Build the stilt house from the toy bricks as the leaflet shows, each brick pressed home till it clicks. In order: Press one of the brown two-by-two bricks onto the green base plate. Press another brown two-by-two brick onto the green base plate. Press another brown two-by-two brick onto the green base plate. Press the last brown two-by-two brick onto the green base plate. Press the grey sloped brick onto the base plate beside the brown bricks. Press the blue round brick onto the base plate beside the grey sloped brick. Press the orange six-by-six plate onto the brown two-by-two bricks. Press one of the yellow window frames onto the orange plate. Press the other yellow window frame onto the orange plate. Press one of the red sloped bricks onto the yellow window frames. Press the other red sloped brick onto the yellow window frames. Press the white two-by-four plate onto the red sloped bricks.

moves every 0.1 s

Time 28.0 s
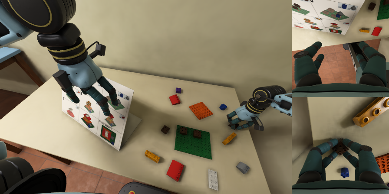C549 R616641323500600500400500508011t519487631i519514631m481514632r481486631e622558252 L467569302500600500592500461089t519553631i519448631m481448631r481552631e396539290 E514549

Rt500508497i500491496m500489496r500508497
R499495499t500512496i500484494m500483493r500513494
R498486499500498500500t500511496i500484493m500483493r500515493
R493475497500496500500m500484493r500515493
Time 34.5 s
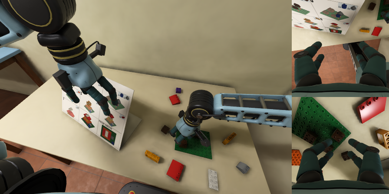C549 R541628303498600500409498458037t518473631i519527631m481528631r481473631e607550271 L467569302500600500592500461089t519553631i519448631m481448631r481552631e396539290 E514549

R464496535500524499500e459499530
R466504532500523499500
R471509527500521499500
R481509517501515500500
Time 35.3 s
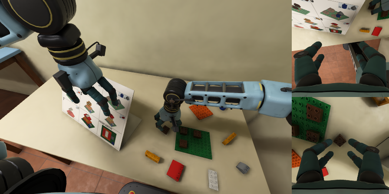C549 R527630316500600500401500489037t518473631i519527631m481527631r481473631e591551281 L467569302500600500592500461089t519553631i519448631m481448631r481552631e396539289 E514549

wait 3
R502500499
hold
R502500499
hold
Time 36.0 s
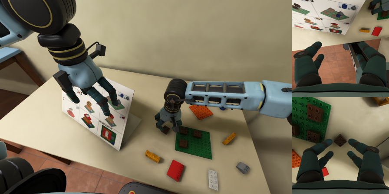C549 R528630316500600500401500489037t518473631i519527631m481527631r481473631e592551281 L467569302500600500592500461089t519553631i519448631m481448631r481552631e396539289 E514549

hold
hold
R501508499t500506500i500495500m500495500r500505500 Le502504501
R501516500
R501524500t500506500i500495500m500495500r500505500
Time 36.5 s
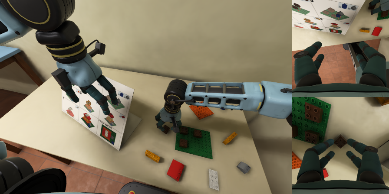C549 R528631316500600500401500489028t518478631i519523631m481523631r481477631e592552281 L467567302500600500592500461089t519553631i519448631m481448631r481552631e396538290 E514549

R501526500t500506500i500495500m500495500r500505500
R501524499t500506500i500495500m500495500r500505500
R501519499t500506500i500495500m500495500r500505500
Rt500506500i500495500m500495500r500505500
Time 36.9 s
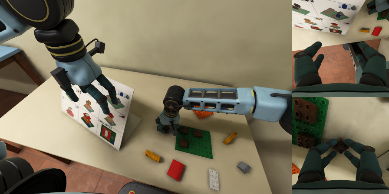C549 R528638317500600500401500489016t518485631i519518631m481518631r481482631e591556282 L467567302500600500592500461089t519553631i519448631m481448631r481552631e397538290 E514549

R500505498t500506500i500495500m500495500r500505500
Rt500506500i500495500m500495500r500505500
Rt500501500i500495500m500499500r500505500
Ri500500499m500501500r500505500
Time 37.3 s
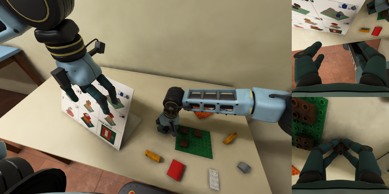C549 R528639316500600500401500489009t518489632i519514632m481515631r481487631e591556282 L467567302500600500592500461089t519553631i519448631m481448631r481552631e397538290 E514549

Rt500505498i500495498m500494498r500504498
Rt500511495i500487494m500485494r500512494
Rt500516492i500479490m500477489r500519490
R501495499t500516492i500477489m500476488r500521489
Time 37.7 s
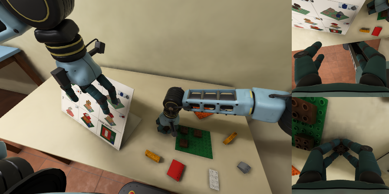C549 R528639316500600500401500489003t519493630i519512630m481513631r481489630e591556282 L467567302500600500592500461089t519553631i519448631m481448631r481552631e397538290 E514549

R501486499500499500500t499514494i500479490m500477489r500520490
R505474497500496500500t499512495
R511462493500491500500m500479490
R523459484500487500500
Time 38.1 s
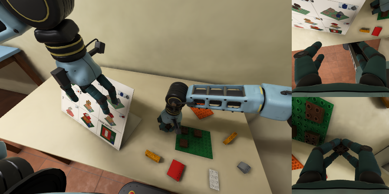C549 R530631315500600500401500484003t520493630i519512630m481512630r481489630e593553281 L467567302500600500592500461089t519553631i519448631m481448631r481552631e397538289 E514549

R536462475500485500500
R547472467500483500500
R555484463499483500500
R558496461499482500500e548495453
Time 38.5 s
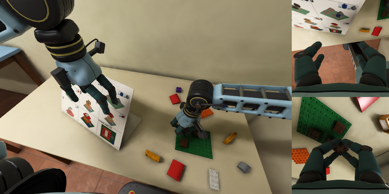C549 R544622306500600501406500466003t520493630i519512630m481512630r481489630e607547271 L467567302500600500592500461089t519553631i519448631m481448631r481552631e396538290 E514549

R558506461499482500500
R550514465499484500500
R538522472499486499500
R524522481499490499500
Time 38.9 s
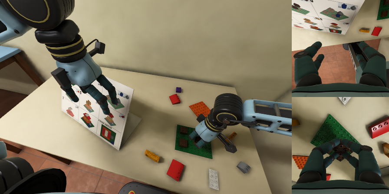C549 R559627296499600500413500451003t520493630i519512630m481512630r481489630e620549256 L467567302500600500592500461089t519553631i519448631m481448631r481552631e396538290 E514549

R512516490
hold
hold
Rt498512494i501479490m501480490r501520490
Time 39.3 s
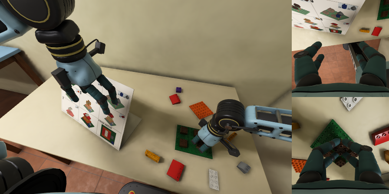C549 R562630295500600500415500447003t520493630i519512630m481512630r481489630e621551253 L467567302500600500592500461089t519553631i519448631m481448631r481552631e396538290 E514549

Ri501479490m501480490r501520489
Ri501479490m501480490r501520489
R500500499i501479490m501480490r501520489
Ri501479490m501480490r501520490
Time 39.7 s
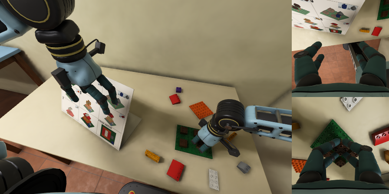C549 R562630295500600500415500448003t520493630i519512630m481512630r481489630e621551254 L467567302500600500592500461089t519553631i519448631m481448631r481552631e396538290 E514549

R499500499i501479490m501480490r501520490
Ri502479490m502480490r502520490
Ri502479490m502480490r502520490
Ri502479490m502480490r502520490
Ri502479490m502480490r502520490
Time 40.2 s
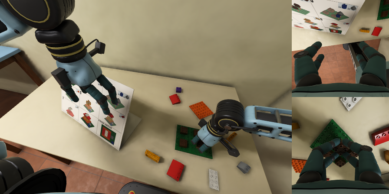C549 R561630294500600500415500448003t520493630i519512630m481512630r481489630e621551254 L467567302500600500592500461089t519553631i519448631m481448631r481552631e396538290 E514549

Ri502479490m502480490r502520490
R500501499t497512494i502479489m502480490r502520490
R500505500500498500500i502479489m502480490r502520490
R500511500500496500500i502479490m502480490r502520490
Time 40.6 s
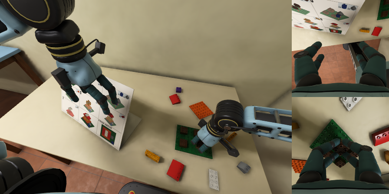C549 R561631295500600500415500447003t519492630i519512630m481512630r481489630e621551254 L467567302500600500592500461089t519553631i519448631m481448631r481552631e396538290 E514549

R500515500500495500500i502479489m502479489r502520489
R501517500500495500500i502479489m502479489r502520489
R500514500i502479489m502479489r502520489
R500510499i502479489m502479489r502520490
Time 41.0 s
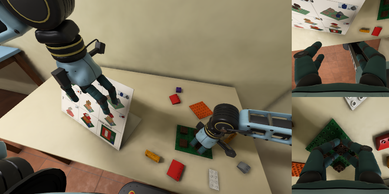C549 R561636295500600499418500443003t519492630i519512630m481512630r481489630e620553255 L467567302500600500592500461089t519553631i519448631m481448631r481552631e396538290 E514549

R500506500i502479489m502479489r502520490
R500505499i502479489m502479489r502519490
Ri502479489m502479489r502519490
Ri502479489m502479489r502519490
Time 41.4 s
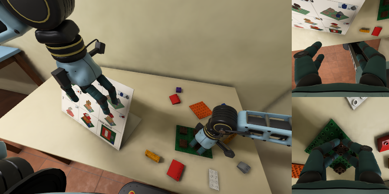C549 R561638295500600499418500443003t519492630i519512630m481512630r481489630e620554256 L467567302500600500592500461089t519553631i519448631m481448631r481552631e396538290 E514549

Ri502479489m502479489r502520490
Ri502479489m502479489r502519490
Ri502479489m502479489r502519490
Ri502479489m502479489r502519490
Ri502479489m502479489r502520490
Ri503479489m503478489r503519490
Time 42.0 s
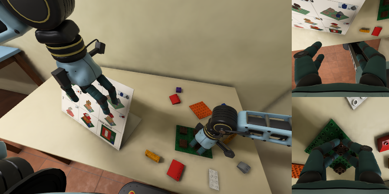C549 R561638295500600500418500443003t519492630i519512630m481512631r481489630e620554256 L467567302500600500592500461089t519553631i519448631m481448631r481552631e396538290 E514549

R500503500498500499500i503479489m503478489r503519490
R500505500496499498500i503479489m503478489r503519490
R499507500i503479489m503478489r503520490
R500509500i503479489m503478489r503520490
